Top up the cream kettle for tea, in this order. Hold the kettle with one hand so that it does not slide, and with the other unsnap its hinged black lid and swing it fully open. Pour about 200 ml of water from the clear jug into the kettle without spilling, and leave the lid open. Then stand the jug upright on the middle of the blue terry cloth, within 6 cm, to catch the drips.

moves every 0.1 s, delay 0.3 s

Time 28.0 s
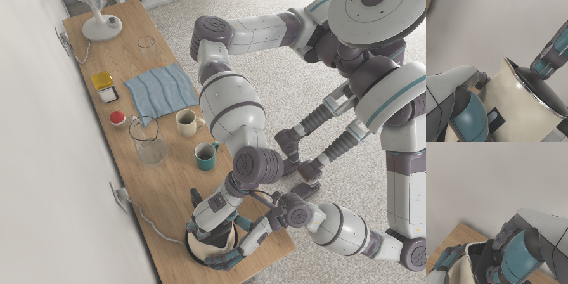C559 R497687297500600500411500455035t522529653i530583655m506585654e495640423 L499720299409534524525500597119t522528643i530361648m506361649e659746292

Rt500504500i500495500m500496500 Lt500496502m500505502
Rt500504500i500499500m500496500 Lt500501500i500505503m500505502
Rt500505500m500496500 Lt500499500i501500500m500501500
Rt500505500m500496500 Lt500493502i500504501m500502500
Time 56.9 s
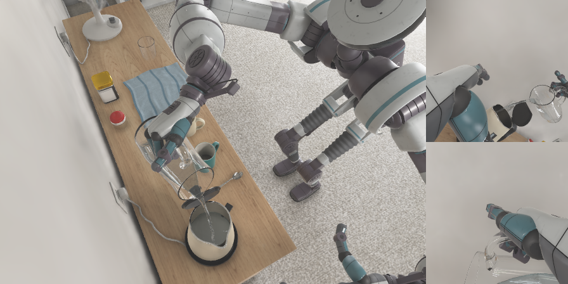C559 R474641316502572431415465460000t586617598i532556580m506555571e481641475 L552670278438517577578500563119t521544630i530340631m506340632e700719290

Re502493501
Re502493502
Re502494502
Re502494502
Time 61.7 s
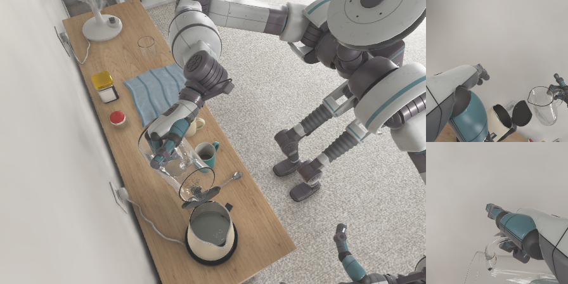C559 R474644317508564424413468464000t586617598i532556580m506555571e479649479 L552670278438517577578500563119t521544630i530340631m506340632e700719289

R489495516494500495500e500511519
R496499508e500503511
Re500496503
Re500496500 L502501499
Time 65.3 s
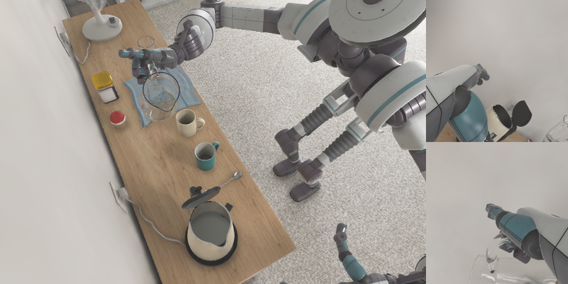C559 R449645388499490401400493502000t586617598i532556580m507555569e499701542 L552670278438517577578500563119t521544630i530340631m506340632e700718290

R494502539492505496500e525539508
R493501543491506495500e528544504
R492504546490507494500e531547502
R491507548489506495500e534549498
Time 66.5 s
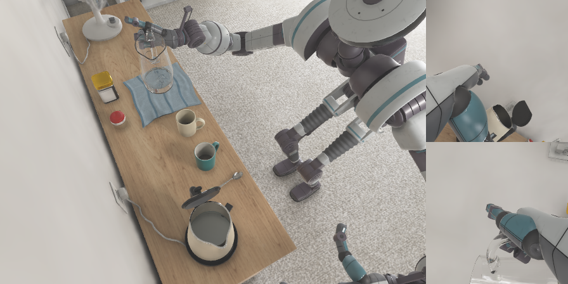C559 R436658443478460411403511520000t586617598i531555580m507555569e539750547 L552670278438517577578500563119t521544630i530340631m506340632e700718290

R489532541494500498500e527484532
R490532537495500498500e523482529
R492533530496500498500e519484523
R494531522e515489515
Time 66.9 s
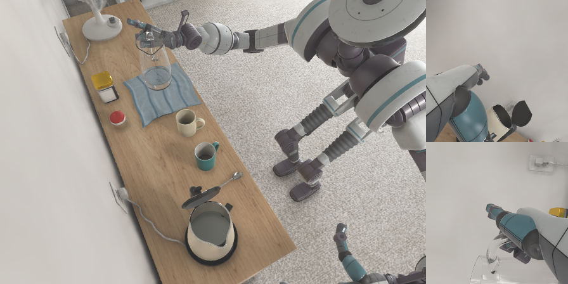C559 R431672462477454414403514519000t586617598i531555580m507555569e553750557 L552670278438517577578500563119t521544630i530340631m506340632e700718290

R496529514498500498500e511498506
R499525505e509507497
R500522501e507507496
R501522499499499498500e506506498
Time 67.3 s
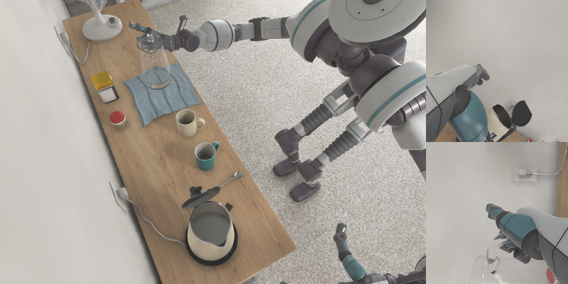C559 R428686475476450417403515519000t586617598i531555580m507555569e561741569 L552670278438517577578500563119t521544630i530340631m506340632e700719290

R500504500498500498500e501501500
R501495499e500499501
R502497498498500498500e500500500
Re500501499
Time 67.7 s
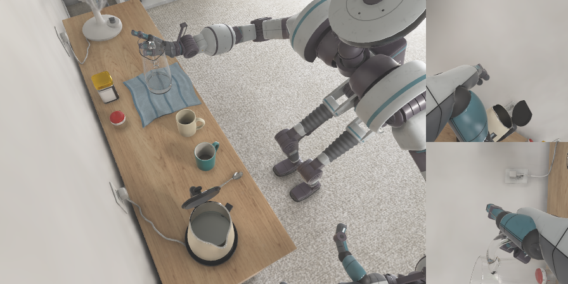C559 R427696477476449417403516518000t585617598i531555580m507555569e564743568 L552670278438517577578500563119t521544630i530340631m506340632e700718290

hold
R500497500499500498500
hold
hold
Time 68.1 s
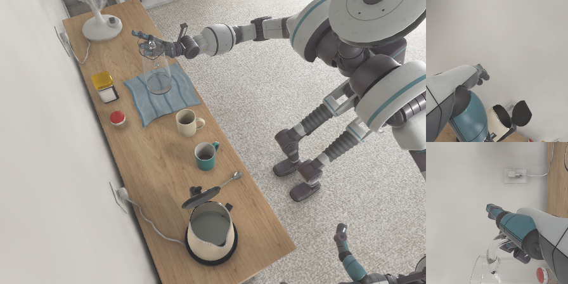C559 R427695477476448418403517518000t585617598i531555580m507555569e564742569 L552670278438517577578500563119t521544630i530340631m506340632e700718290

R500500499
R500503499499500498500
R500506499
R500506499
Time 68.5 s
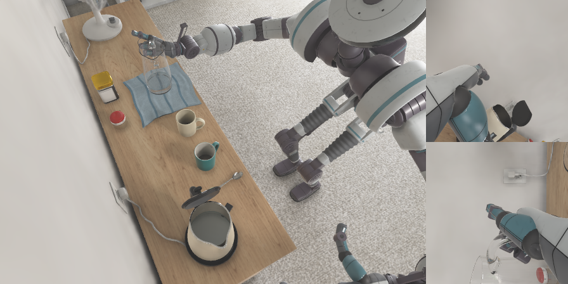C559 R427695477476448418403517518000t585617598i531555580m507555569e564742569 L552670278438517577578500563119t521544630i530340631m506340632e700718290

R500506499
R500505499
R500505499
R500504499
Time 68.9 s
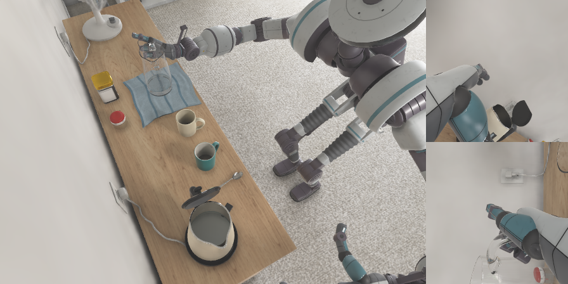C559 R427698477475448419403518518000t585617598i531555580m507555569e564743568 L552670278438517577578500563119t521544630i530340631m506340632e700718290

R500504499
R501503499
R501502499
R501500500
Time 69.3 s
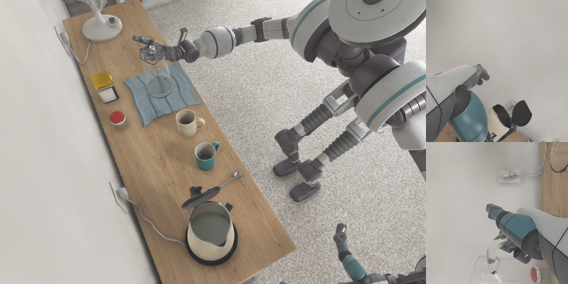C559 R427701476475447419403518518000t585617598i531555580m507555569e564743568 L552670278438517577578500563119t521544630i530340631m506340632e700718290

R500500500
R500500499499500498500
hold
hold
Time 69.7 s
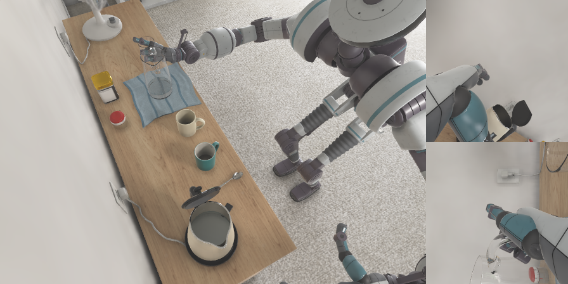C559 R427703476475448418403518518000t585617598i531555580m507555569e564743568 L552670278438517577578500563119t521544630i530340631m506340632e700718290

R500498499
hold
hold
hold
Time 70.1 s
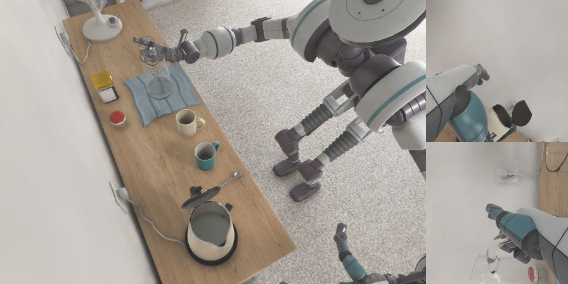C559 R427703476475448418403519518000t586617598i531555580m507555569e564743569 L552670278438517577578500563119t521544630i530340631m506340632e700718290

R501500500500500500500i501502495
Ri501501505m501499507
Ri501513531m500506537
Ri502533545m500537564
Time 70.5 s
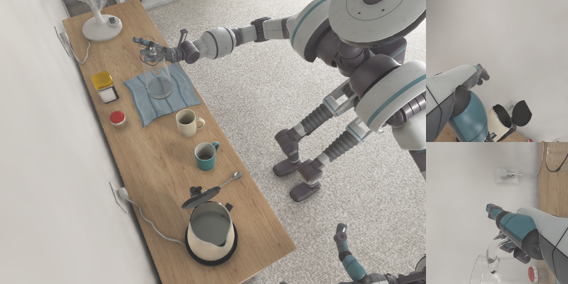C559 R427703476475448418403519518000t586617598i531555580m507555569e564743568 L552670278438517577578500563119t521544630i530340631m506340632e700718290

Ri502541540m500550558
Ri501531520m500545532
Ri500516507
R500500500i500508502m500508502
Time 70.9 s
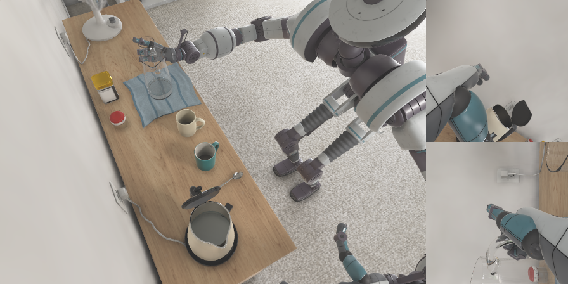C559 R427703476475448418403518518000t584618599i532565609m507558605e564743569 L552670278438517577578500563119t521544630i530340631m506340632e700718290

hold
hold
R500501501
R500500504
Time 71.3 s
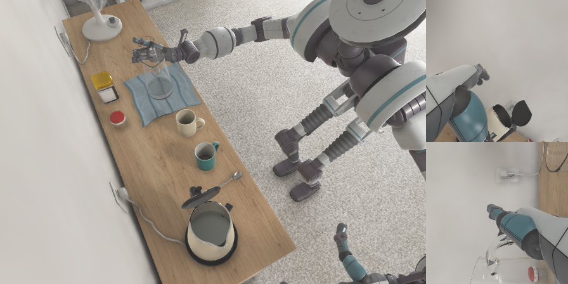C559 R427703476475448418403519518000t584618599i533598630m507603637e564743569 L552670278438517577578500563119t521544630i530340631m506340632e700718290

R499497507
R499493512
R499490516
R499486519
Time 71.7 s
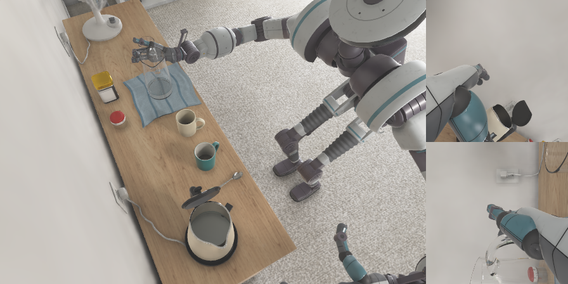C559 R427703477475448418403519518000t584618599i533600630m507605638e565742569 L552670278438517577578500563119t521544630i530340631m506340632e700718290

R498482521
R498477523
R498473524
R500469526
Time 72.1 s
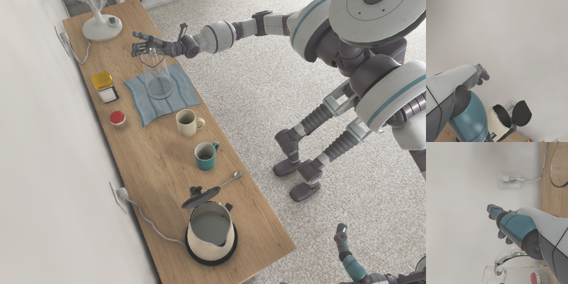C559 R426699483475448418403519518000t584618599i533600630m507605638e565736574 L552670278438517577578500563119t521544630i530340631m506340632e700718290

R502467527
R506466527
R510467527
R512470524
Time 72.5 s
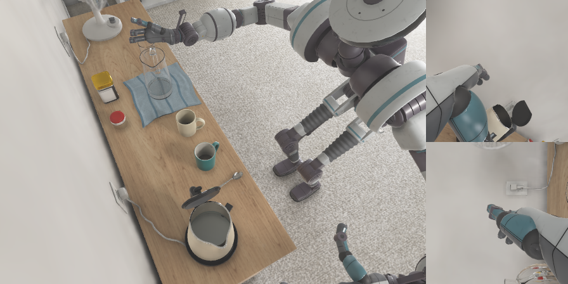C559 R426688493475448418403519518000t584618599i533600630m507605638e566723582 L552670278438517577578500563119t521544630i530340631m506340632e700718290

R511476520
R507485512499500501500
R503494505
hold
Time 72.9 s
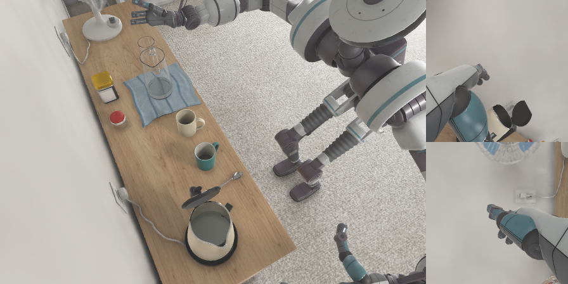C559 R429675504475448418403519518000t584618599i533600630m507605638e571709589 L552670278438517577578500563119t521544630i530340631m506340632e700718290

hold
hold
hold
R499500500
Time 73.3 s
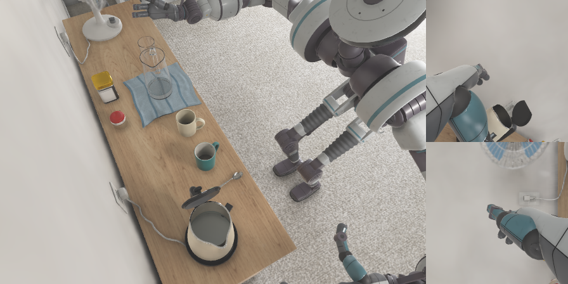C559 R431671507475448418403519517000t584618599i533600630m507605638e574707591 L552670278438517577578500563119t521544630i530340631m506340632e700718290

R498501500
hold
hold
hold
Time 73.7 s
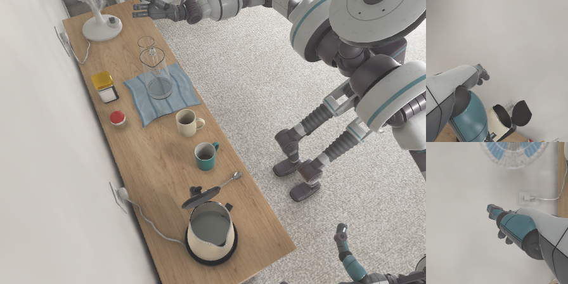C559 R431671507475448419403518517000t584618599i533600630m507605638e574707591 L552670278438517577578500563119t521544630i530340631m506340632e700718290

hold
hold
hold
hold
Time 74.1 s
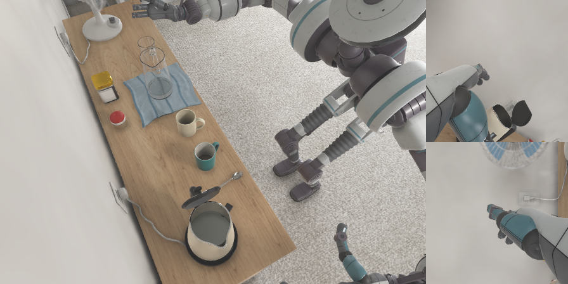C559 R431671507475448419403518517000t584618599i533600630m507605638e573707591 L552670278438517577578500563119t521544630i530340631m506340632e700718290

hold
hold
hold
hold
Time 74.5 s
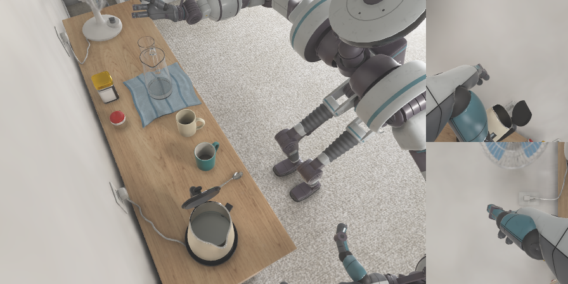C559 R431671507475448419403518517000t584618599i533600630m507605638e573707591 L552670278438517577578500563119t521544630i530340631m506340632e700718290

hold
hold
hold
hold
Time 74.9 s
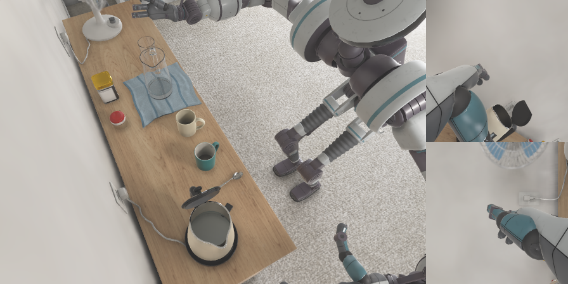C559 R431671507475448419403518517000t584618599i533600630m507605638e573707591 L552670278438517577578500563119t521544630i530340631m506340632e700718290

hold
hold
hold
hold
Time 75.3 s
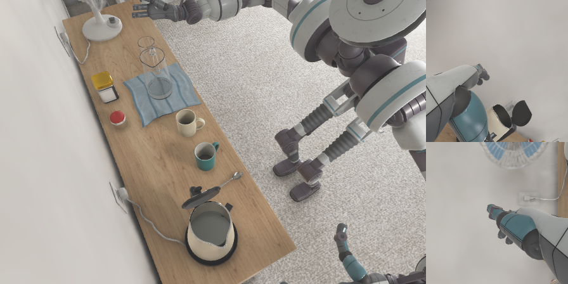C559 R431671507475448419403518517000t584618599i533600630m507605638e573707591 L552670278438517577578500563119t521544630i530340631m506340632e700718290

done
